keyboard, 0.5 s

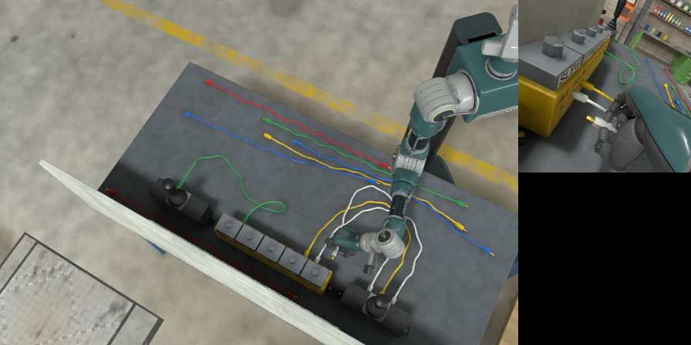R 107 1711 412, -31 95 -11, -84 -21 51, 0, tips 18 36 105, 19 57 107, 6 45 62, -10 43 56, -22 42 51. Base. Camera 1760, -8 92 38, 100 9 0

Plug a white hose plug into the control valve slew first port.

> a18 f4 s30 e1 x1
